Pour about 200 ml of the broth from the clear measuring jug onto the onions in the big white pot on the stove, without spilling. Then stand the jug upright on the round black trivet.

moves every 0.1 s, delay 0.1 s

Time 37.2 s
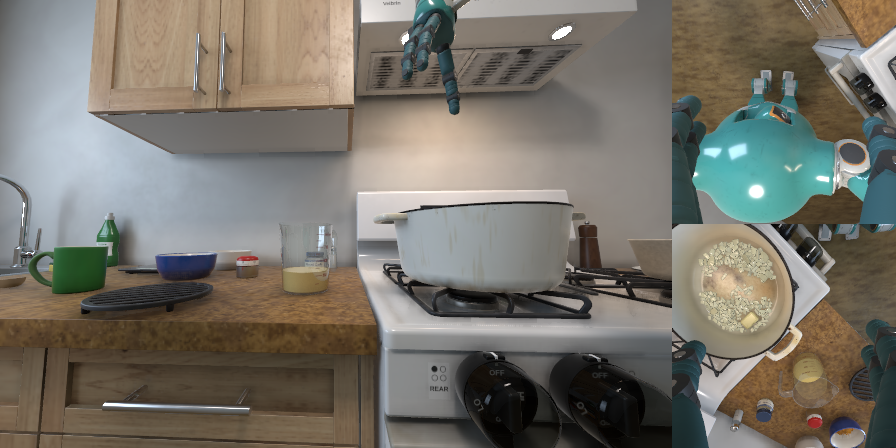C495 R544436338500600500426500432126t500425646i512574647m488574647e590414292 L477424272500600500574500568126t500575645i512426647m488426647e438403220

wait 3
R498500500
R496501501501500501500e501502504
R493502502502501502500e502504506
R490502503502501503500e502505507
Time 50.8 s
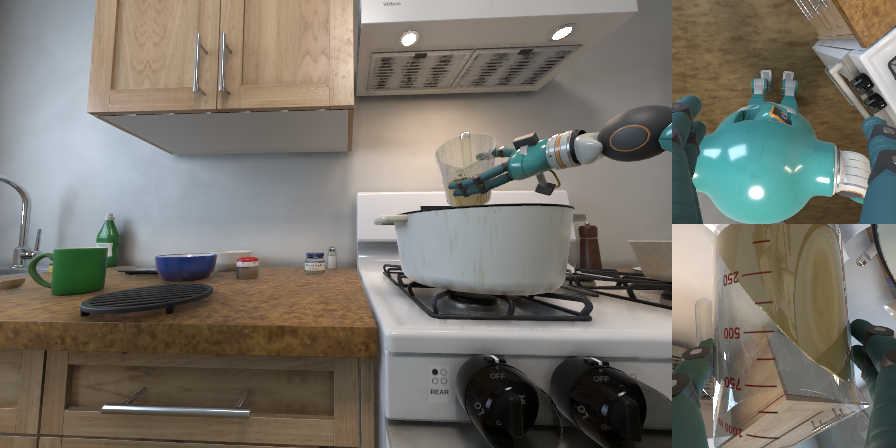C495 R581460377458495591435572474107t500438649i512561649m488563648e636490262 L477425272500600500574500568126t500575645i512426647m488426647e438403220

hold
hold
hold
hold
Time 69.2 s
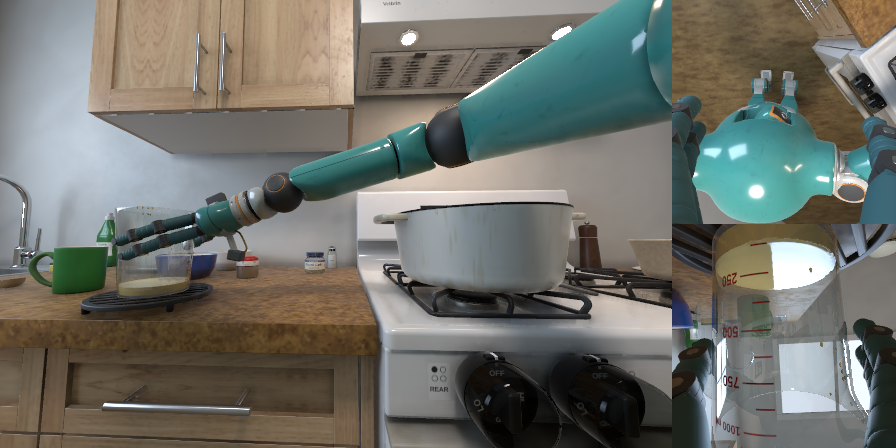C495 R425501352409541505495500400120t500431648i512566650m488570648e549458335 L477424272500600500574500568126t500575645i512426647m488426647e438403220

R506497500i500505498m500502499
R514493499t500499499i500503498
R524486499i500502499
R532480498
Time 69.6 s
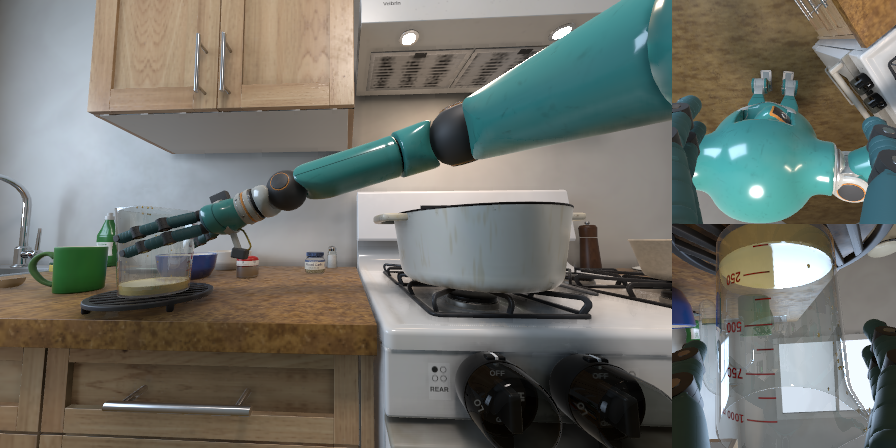C495 R428500352409541505495500400126t500426646i512572647m488574647e552456335 L477424272500600500574500568126t500575645i512426647m488426647e438403220

R538475498e539483493
R541471498
R539470498
R535474497
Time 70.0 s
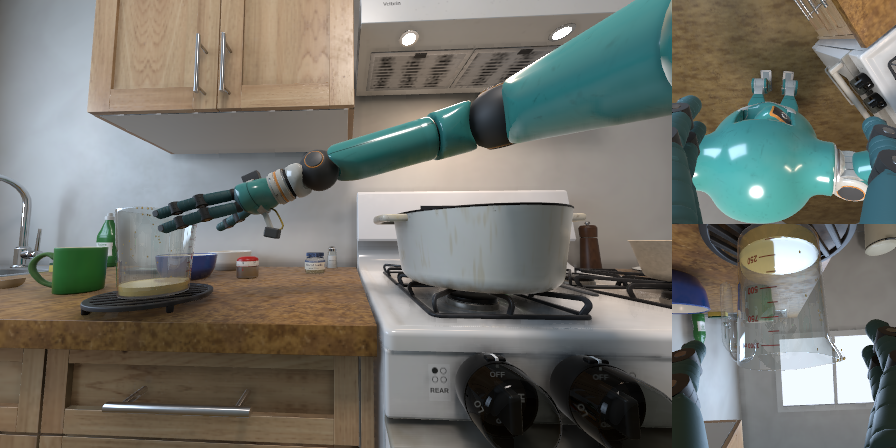C495 R443489351409540505494500400126t500425646i512573647m488574647e568450332 L477424272500600500574500568126t500575645i512426647m488426647e438403220

R527480498
R518486499
R508493499
hold
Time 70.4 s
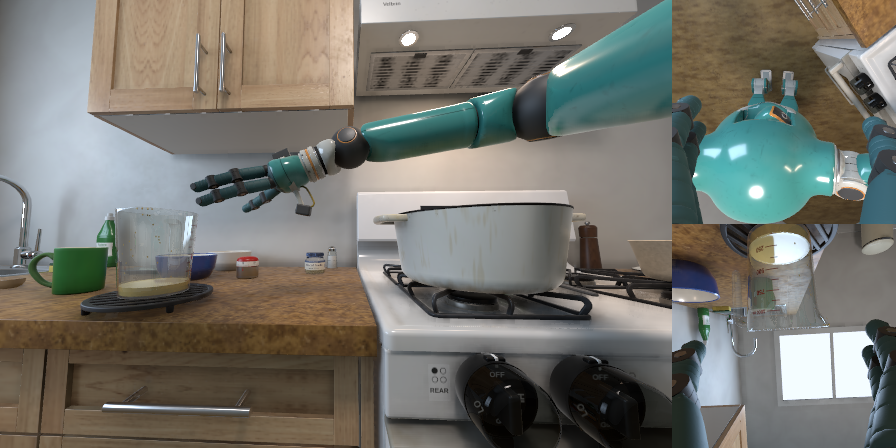C495 R455481350409541505494500400126t500425646i512573647m488574647e580449329 L477425272500600500574500568126t500575645i512426647m488426647e438403220

hold
hold
R500500500
hold
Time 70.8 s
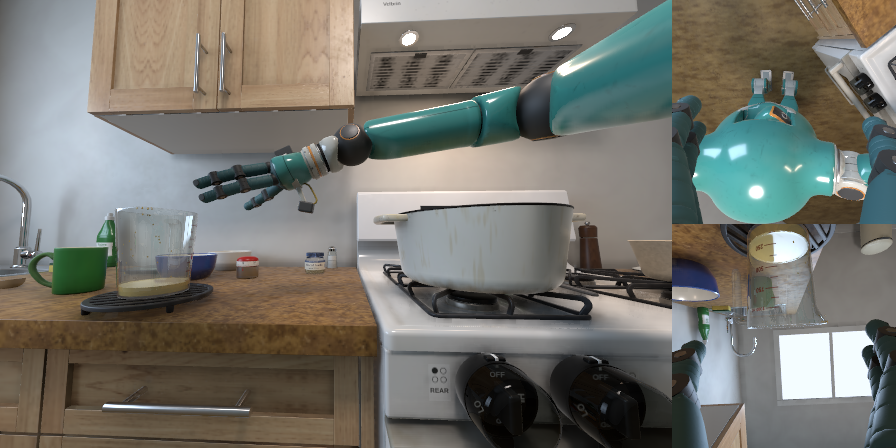C495 R456480350409541505495500400126t500425646i512573647m488574647e581449329 L477424272500600500574500568126t500575645i512426647m488426647e438403220

hold
hold
hold
hold
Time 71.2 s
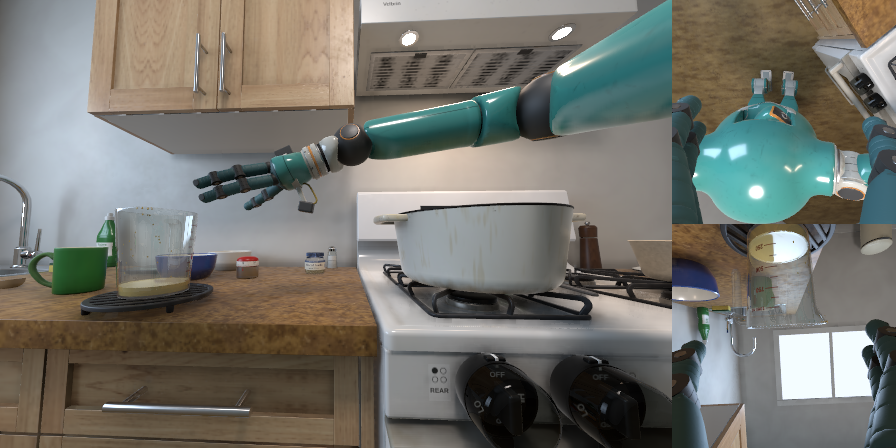C495 R456480350409541505495500400126t500425646i512573647m488574647e581449329 L477424272500600500574500568126t500575645i512426647m488426647e438403220

hold
hold
hold
hold
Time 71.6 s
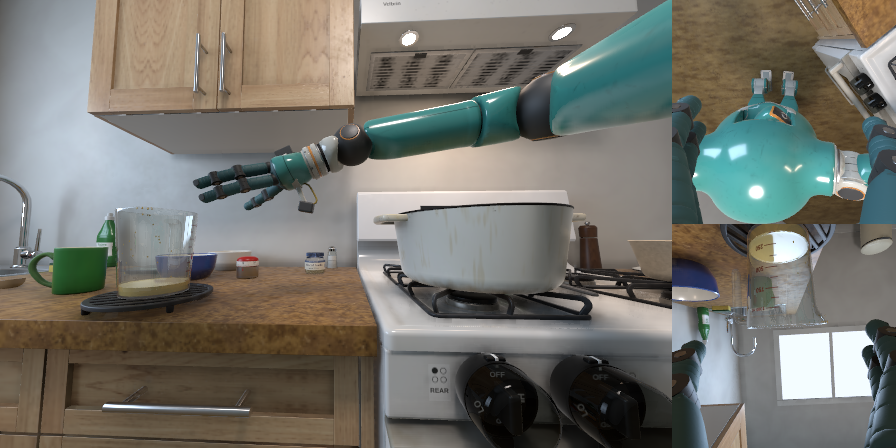C495 R456480350409541505495500400126t500425646i512573647m488574647e581449329 L477424272500600500574500568126t500575645i512426647m488426647e438403220

hold
hold
hold
hold
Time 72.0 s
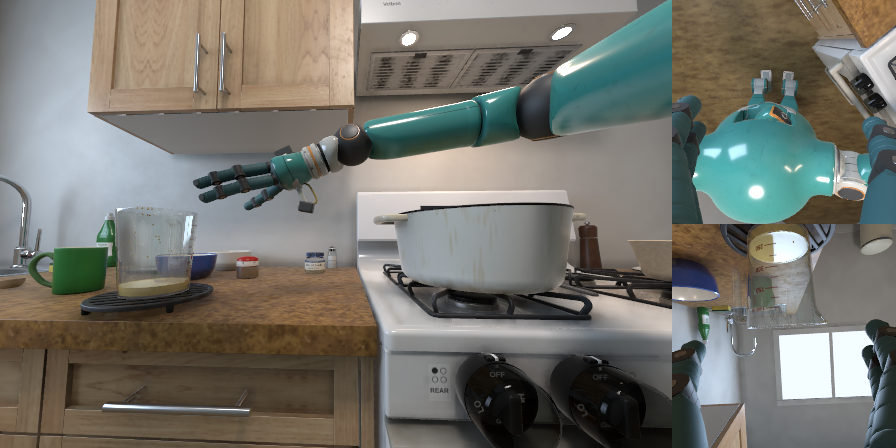C495 R456480350409541505495500400126t500425646i512573647m488574647e581449329 L477424272500600500574500568126t500575645i512426647m488426647e438403220

done
